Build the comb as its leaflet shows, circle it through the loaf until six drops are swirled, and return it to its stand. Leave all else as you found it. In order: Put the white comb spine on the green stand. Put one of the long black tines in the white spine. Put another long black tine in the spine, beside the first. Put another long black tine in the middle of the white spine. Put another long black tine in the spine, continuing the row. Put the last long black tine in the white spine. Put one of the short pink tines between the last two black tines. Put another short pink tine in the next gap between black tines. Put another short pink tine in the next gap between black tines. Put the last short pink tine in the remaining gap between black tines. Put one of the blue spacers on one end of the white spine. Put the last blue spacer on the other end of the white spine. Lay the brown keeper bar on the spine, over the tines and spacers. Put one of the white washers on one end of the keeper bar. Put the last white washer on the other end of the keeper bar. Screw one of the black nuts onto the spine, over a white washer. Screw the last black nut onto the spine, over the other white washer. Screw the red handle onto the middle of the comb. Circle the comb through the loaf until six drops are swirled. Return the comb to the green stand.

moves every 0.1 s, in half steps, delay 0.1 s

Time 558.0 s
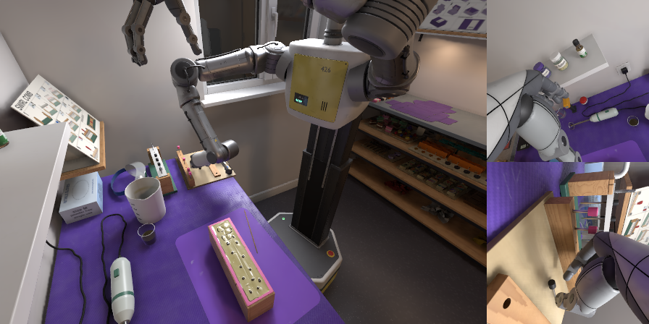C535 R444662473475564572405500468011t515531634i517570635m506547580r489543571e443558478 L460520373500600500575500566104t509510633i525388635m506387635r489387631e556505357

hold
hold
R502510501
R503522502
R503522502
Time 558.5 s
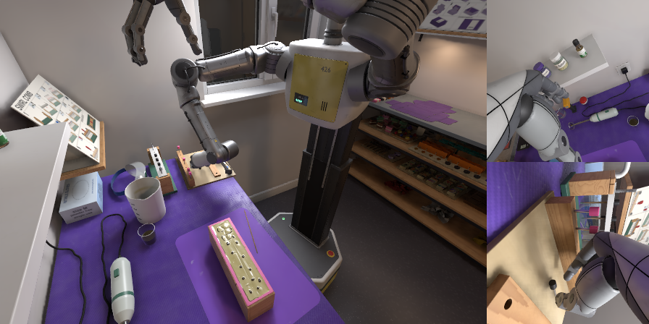C535 R443663473475564572405500468011t515531634i517570635m506547580r489543571e443560477 L461520373500600500575500566104t509510633i525388635m506387635r489387631e556505357

R503514499
R503506499
hold
Rt500501500i500498500
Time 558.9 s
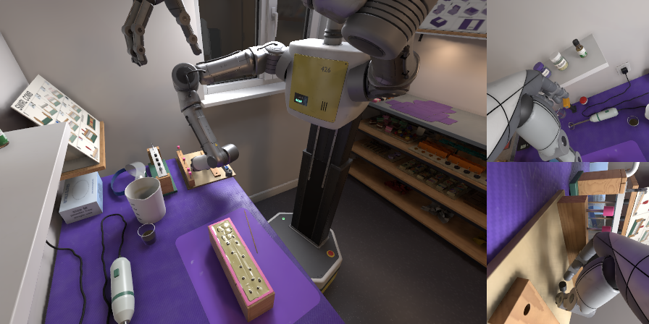C535 R444666473475564572405500468011t515531634i516570635m506547580r489543571e444562477 L460520373500600500575500566104t509510633i525388635m506387635r489387631e556505357

Rt501504500i501495500
hold
Rt501504500i501493499
Rt501504500i501493499
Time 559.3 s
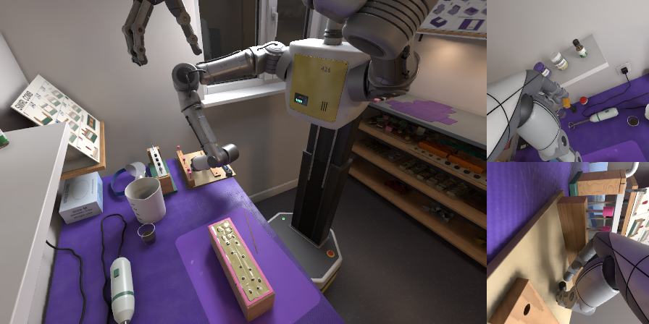C535 R444666473475564572405499468006t516535634i516568636m506547580r489543571e444562477 L460520373500600500575500566104t509510633i525388635m506387635r489387631e556505357

Ri501493499
Rt501504500i501495500
Rt501504500i501495500
Rt501505500i501494500
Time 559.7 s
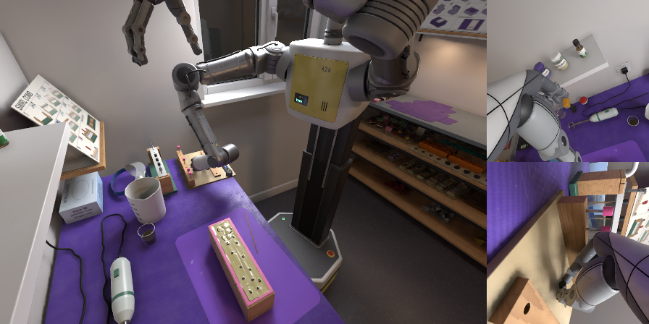C535 R444666473475564572405500468001t516538635i517563636m506547580r489543571e444562477 L461520373500600500575500566104t509510633i525388635m506387635r489387631e556505357

Rt500502499i500496499
Rt500506498i501492497m500500498r500500499
Rt501510496i502489495m501500496r500500497
Rt501510497i502489496
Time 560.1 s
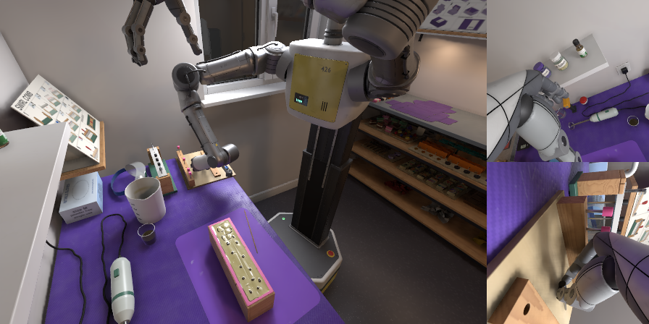C535 R444666473475564572405500468000t517538634i517562636m507547578r489544570e444562477 L461520373500600500575500566104t509510633i525388635m506387635r489387631e556505357

R502496501t501511497i502489497m500500497r500500497
R502490501t501510497m500500497r500500497
R502484501t500509498i501491497m500500497r500500497
R502480501t500506499i500494498m500500497r500500497
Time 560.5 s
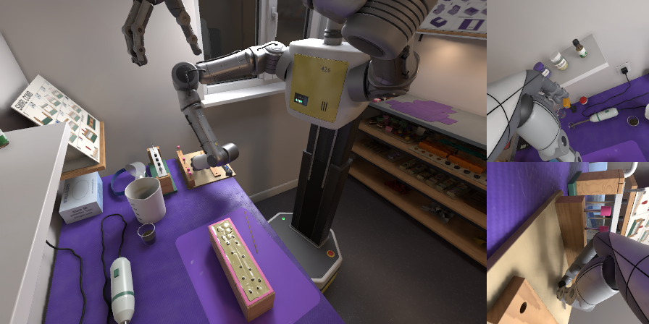C535 R444665473475564572405500468000t517538634i517561636m507547574r489544566e443560477 L460520373500600500575500566104t509510633i525388635m506387635r489387631e556505357

R502478501t500505498i500495498m500500497r500501498
R504478500m500501499
R504486500i501495498r500501500
Rm500500501
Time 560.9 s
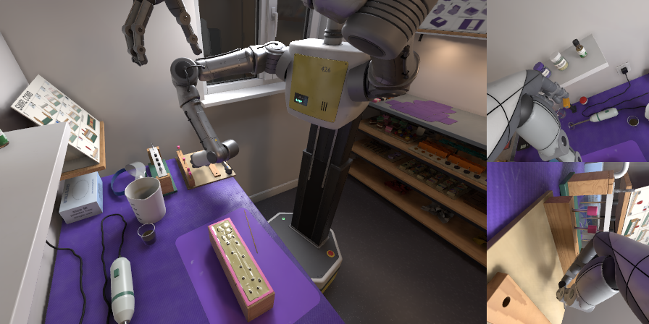C535 R444661473475565572405500468000t516538634i517561636m507548572r489545564e443557478 L461520373500600500575500566104t509510633i525388635m506387635r489387631e556505357

hold
hold
R502480501
R502460501
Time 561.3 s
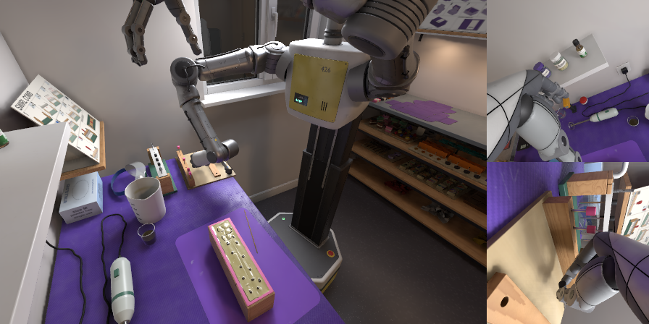C535 R444659473475564572405500468000t517538634i517561636m507547573r489545564e443556478 L460520373500600500575500566104t509510633i525388635m506387635r489387631e556505357

R502454501
R501456503496500500500
R498460503485502498500
R496460507474506497500r500500501
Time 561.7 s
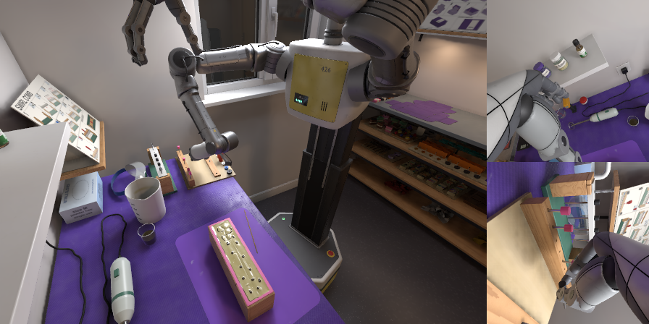C535 R443650473476569569405499468000t517538634i517561636m507547573r489545564e441547482 L461520373500600500575500566104t509510633i525388635m506387635r489387631e556505357

R494460510469506494500
R491460511466506495500
R492460509466506495500t501506499i501494499
R492458509464506494500
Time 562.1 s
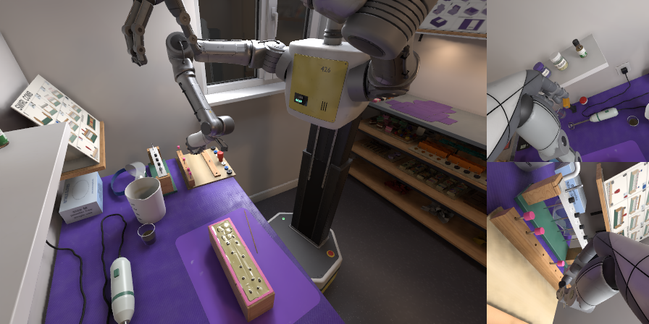C535 R441643475482584551404495473000t517538634i517562636m507547573r489545565e438536499 L460520373500600500575500566104t509510633i525388635m506387635r489387631e556505357

R492460509464506495500t501505499i501495498
R494460510465506496500
R494462510466506495500
R490464510466506495500i500495499
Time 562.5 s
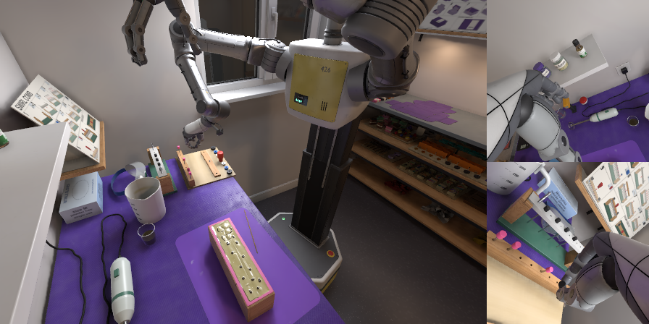C535 R440635476487595527402493479000t516538634i518562635m507547573r489545565e439527520 L460520373500600500575500566104t509510633i525388635m506387635r489387631e556505357

R485466510465506496500t501506499
R483468509464506495500t501507498i501493498r500500499
R475468511464506494500t501505498i501494498
R464468512464506494500t501506498i501493498
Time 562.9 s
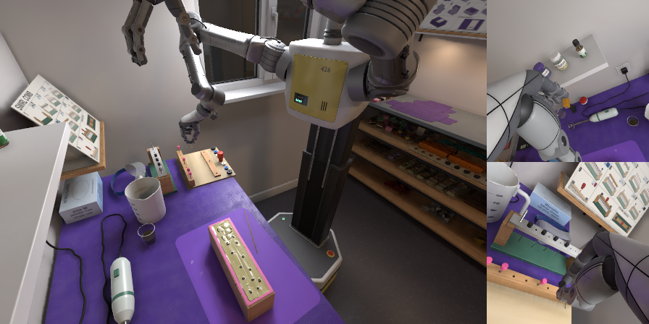C535 R435628477492600502401492486000t517538634i517561636m507547573r489545564e445523543 L460520373500600500575500566104t509510633i525388635m506387635r489387631e556505357

R455470511464506495500t501507498i501493498m500500499
R448474510465506496500t501509498i501492498m500500498r500501499
R447478509465506496500t501510497i501491497m500501497r500501498
R444480510464506495500t501510497i502490496r500501498
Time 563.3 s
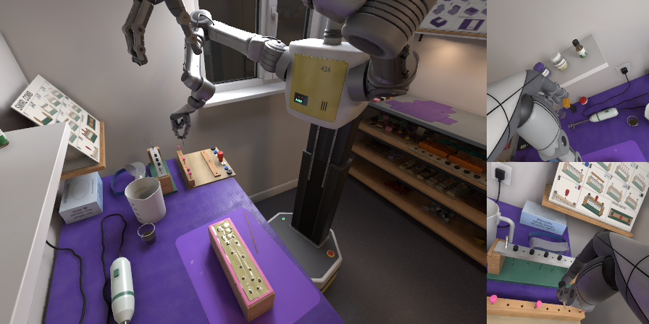C535 R424623478495597476401493492000t517539634i517561636m507548571r489546563e454523561 L460520373500600500575500566104t509510633i525388635m506387635r489387631e556505357

R443482511464506495500t501510497i502489496m500501498r500501498
R441482511464506495500m500500498
R445484508465506496500t501511497r500500499
R448488507468506496500
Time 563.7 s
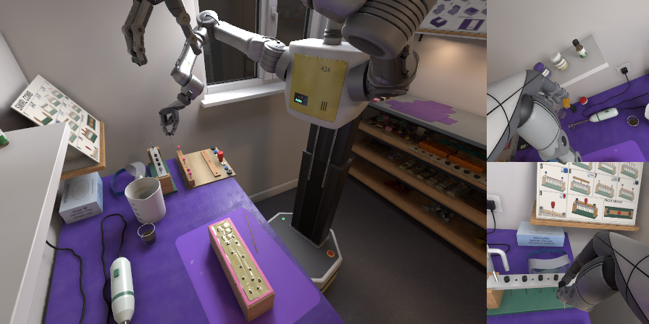C535 R411619479497587452400495498000t517539634i517561636m507549568r489547561e460524570 L460520373500600500575500566104t509510633i525388635m506387635r489387631e556505357

R450494506477504496500
R452500503487502499500
R453506501
R453508501t501509497i501491497e477500468
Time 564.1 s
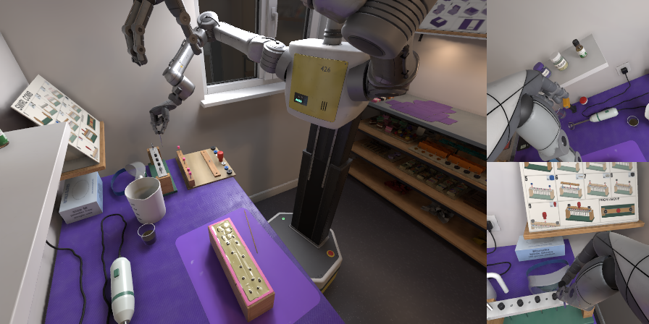C535 R400619479497581442400497500000t517539634i517561636m507548568r489546561e459525569 L460520373500600500575500566104t509510633i525388635m506387635r489387631e556505357

R456510500t501506498i501494498
R463508500t501505498i501495498m500500502r500499502
R481504501m500499503
R496498500t501505499i501495499m500499503r500499503
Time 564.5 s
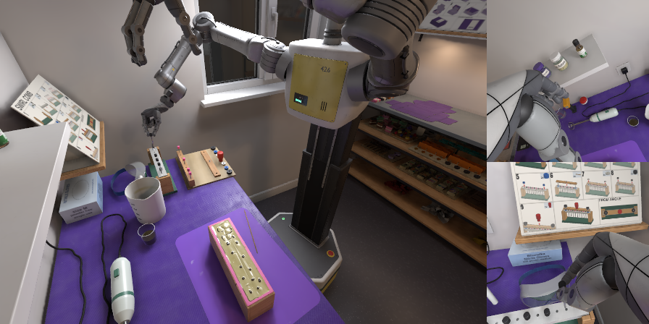C535 R392621479497581442400497500000t517538634i517562635m507548570r489545562e455525564 L460520373500600500575500566104t509510633i525388635m506387635r489387631e556505357

Rm500499503
hold
Rr500500501
hold
hold
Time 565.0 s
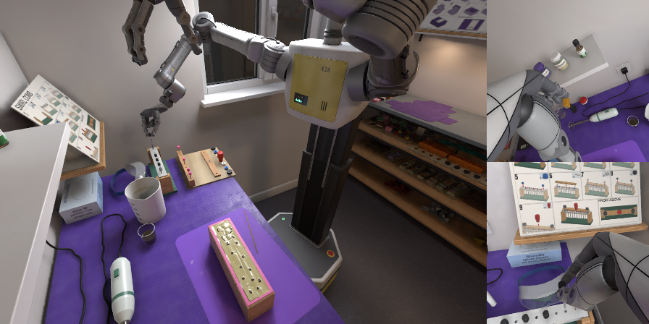C535 R392621479497581442400497500000t516538634i518562636m507547573r489545564e455525564 L460520373500600500575500566104t509510633i525388635m506387635r489387631e556505357

R504498500
hold
hold
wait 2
R501508498
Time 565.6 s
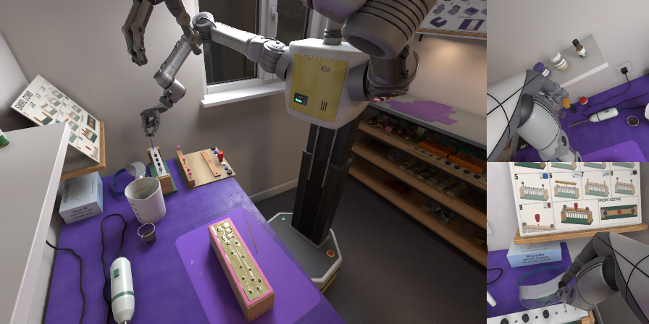C535 R392621479497581442400497500000t516538634i518562636m507547573r489545565e455525564 L460520373500600500575500566104t509510633i525388635m506387635r489387631e556505357

R499516497
R498518499
R500514500e491518495
R504510500
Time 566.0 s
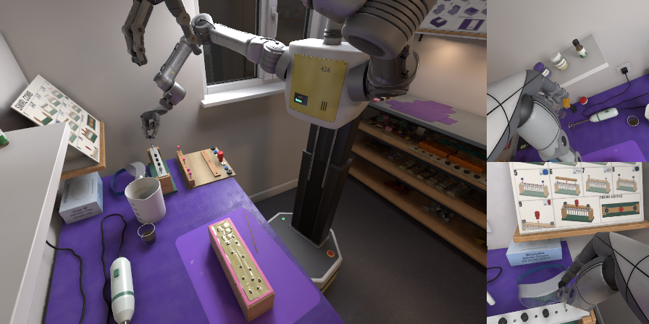C535 R391625479497582442400497500000t516538634i518562636m507547573r489545565e454528563 L460520373500600500575500566104t509510633i525388635m506387635r489387631e556505357

R505510503
R504506500
Rt500503499i500496499
Rt500503499i500497499
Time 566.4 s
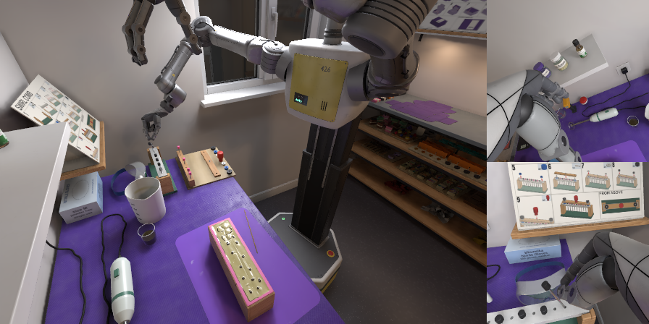C535 R391627479497581442400497500000t517542633i518557635m507547573r489545565e453530563 L460520373500600500575500566104t509510633i525388635m506387635r489387631e556505357

Rt500500501i500500501m499500507r500498507
Rt500501501i500498501
Rt500502501
Rt501504500
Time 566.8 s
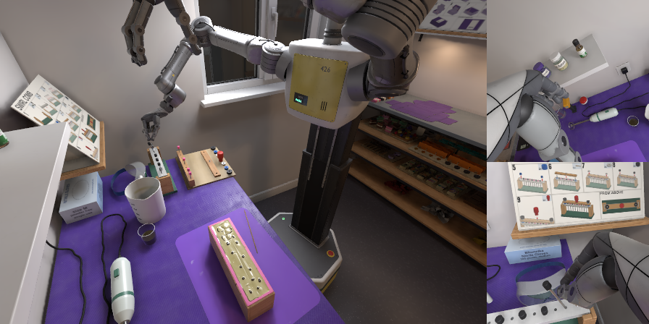C535 R391627479497581442400497500000t517542634i518557636m506547579r489543571e453529563 L460520373500600500575500566104t509510633i525388635m506387635r489387631e556505357

R504486497t500502500i500501500
R504470493502500501500t499496500i499506501
R505470491511498501500t498491499i498512500
R505482491524494502500t499490499
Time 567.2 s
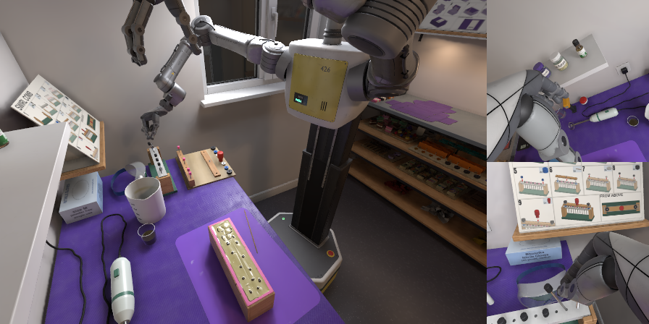C535 R391623478497582443400496500000t517541635i517560636m506547580r489543572e454527562 L460520373500600500575500566104t509510633i525388635m506387635r489387631e556505357

R504490489534492501500i499506499
R503494486537492500500e481482457
R503494486537492500500
R504496484536490502500i500501500
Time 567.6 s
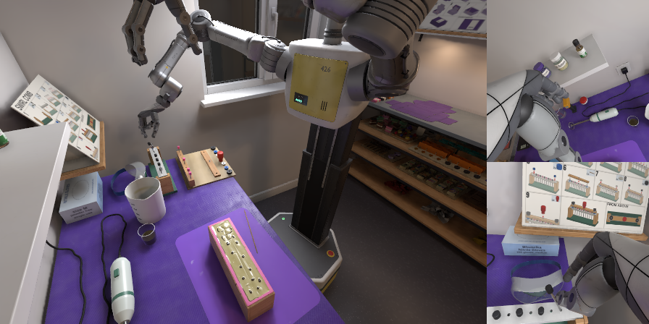C535 R392622477499594465400496494008t516533634i516567635m506547580r489543572e451522555 L460520373500600500575500566104t509510633i525388635m506387635r489387631e556505357

R505496482537490503500e477492448
R507496483538492501500e477498448
R507498483538492501500
R505498482537492503500
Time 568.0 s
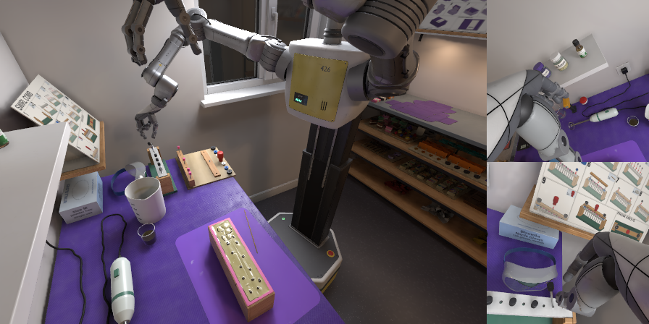C535 R392622475499600492401498487008t516533634i517568635m506547580r489543572e447520545 L460520373500600500575500566104t509510633i525388635m506387635r489387631e556505357

R504498481537492503500
R505500482537492503500
R505500482537492503500
R506500485537490503500
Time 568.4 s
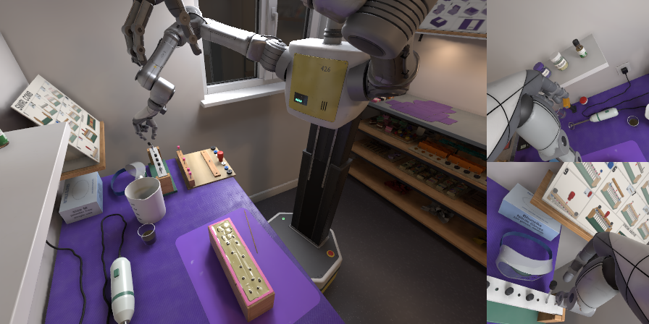C535 R392623472497598519402501480009t516533634i517568635m506547580r489543572e443518530 L460520373500600500575500566104t509510633i525388635m506387635r489387631e556505357

R505500487531492502500
R506498490525494500500
R504498493515498502500
R504498497506500501500
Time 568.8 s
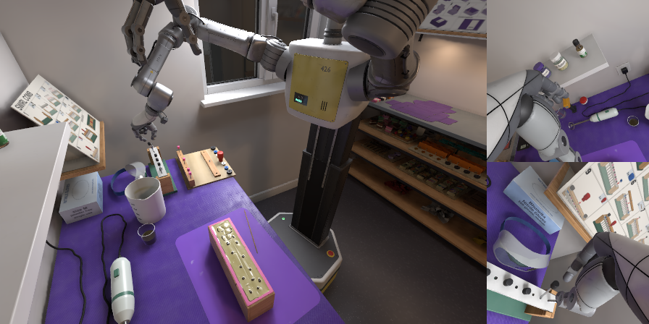C535 R393623470495592540403505476009t516533634i517568635m506547580r489543572e442518520 L460520373500600500575500566104t509510633i525388635m506387635r489387631e556505357

hold
hold
R502510497
R499522493503500499500
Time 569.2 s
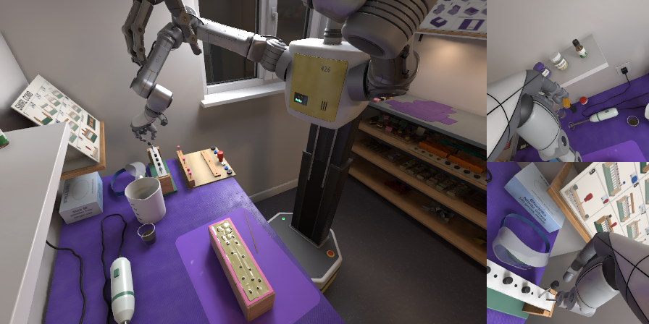C535 R393623470495591541403505476009t516533634i517568635m506547580r489543572e441519519 L460520373500600500575500566104t509510633i525388635m506387635r489387631e556505357

R499524497
R501518503
R502508505
hold
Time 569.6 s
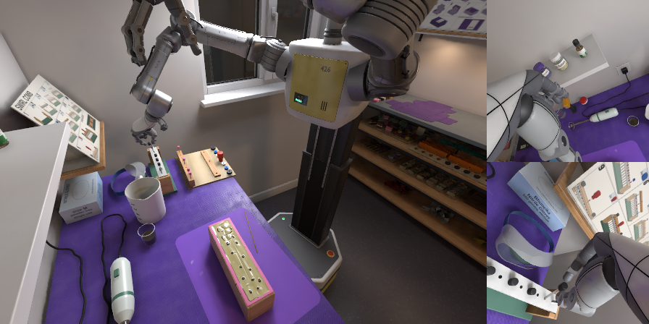C535 R392628470496591542403506476009t516533634i517568635m506547580r489543572e441521517 L460520372500600500575500566104t509510633i525388635m506387635r489387631e556505357

hold
R504498500i500499500
Rt500504500i500495500
hold
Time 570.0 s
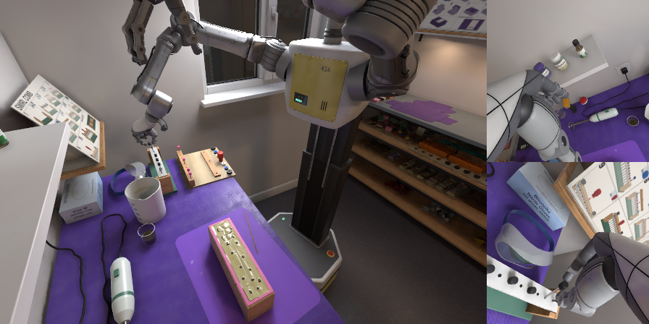C535 R392628470495591542403506476008t516533634i517567635m506547580r489543572e441522517 L460520373500600500575500566104t509510633i525388635m506387635r489387631e556505357

Ri500495500
Rt501503500i501495500
Ri501495500
Ri501497499r500500499
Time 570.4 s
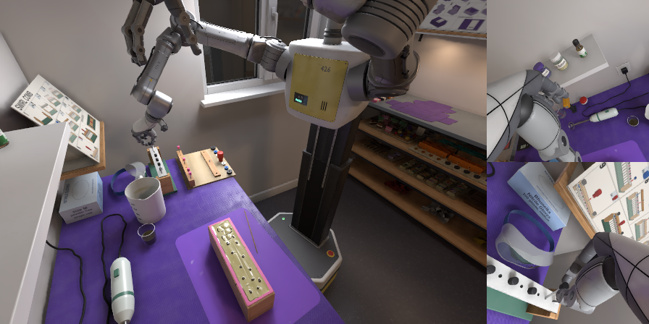C535 R392628470495591542403506476002t516536634i517562636m506547580r489543572e441522517 L460520373500600500575500566104t509510633i525388635m506387635r489387631e556505357

Rt501506498i501494497m500500497r500500497
R503498502498498499500t500506498
R503494506491494500500t501508498i501493498m500500497r500500497
R503492515481492496500t501507498m500500497r500500497
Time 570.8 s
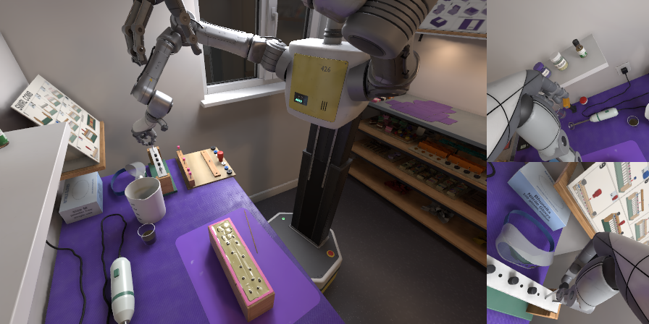C535 R392628470495591541403506475001t516537634i518561635m506547577r489543569e441521519 L460520373500600500575500566104t509510633i525388635m506387635r489387631e556505357

R503490523475490495500m500500497r500500497
R502492524472486496500m500500497r500500497
R502494524470486497500m500500497r500501498
R503496523470486497500
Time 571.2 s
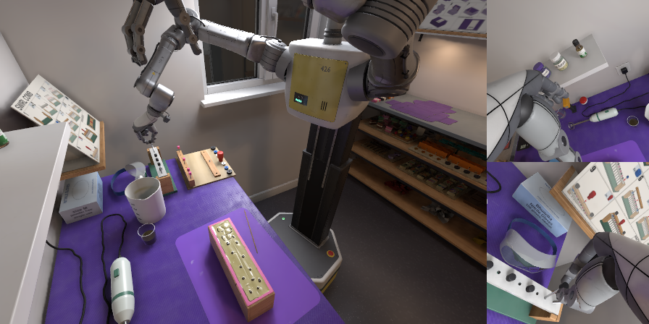C535 R392628474495597523406504465001t516537634i518561636m506547574r489543565e444521536 L460520373500600500575500566104t509510633i525388635m506387635r489387631e556505357

R502496522472488496500m500500497r500501499
R503498520475490495500
R501502514480492495500r500501499
R503506511485494498500
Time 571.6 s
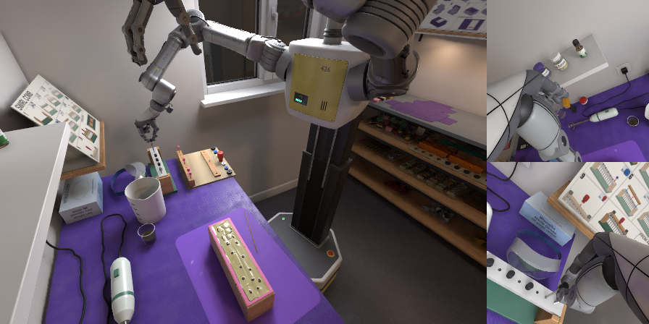C535 R391628477497600504409499457001t516537634i518561636m507548571r489544564e447523548 L460520373500600500575500566104t509510633i525388635m506387635r489387631e556505357

R503518506491496500500
R503530502e488512480
R503540499
R504542497
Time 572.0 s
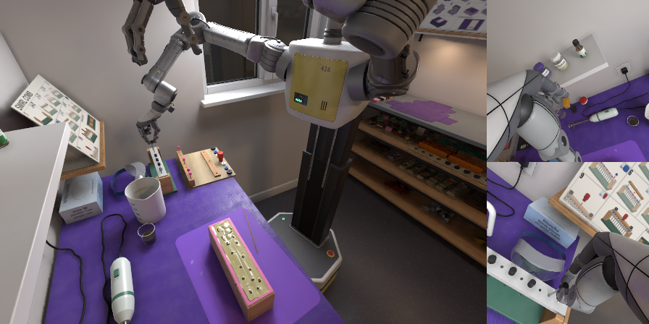C535 R391633478498600499411497455001t516537634i518561636m507548570r489545563e446525547 L460520373500600500575500566104t509510633i525388635m506387635r489387631e556505357

R504538500
R504532500
R506518501
R504504500
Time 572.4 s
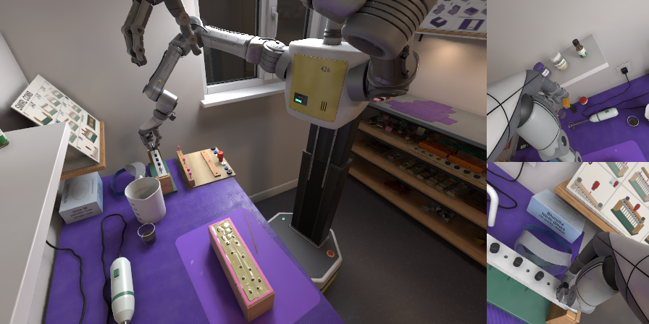C535 R391641478498600499411498455001t516537634i518561636m507548570r489545563e444530544 L460520373500600500575500566104t509510633i525388635m506387635r489387631e556505357

hold
hold
hold
hold
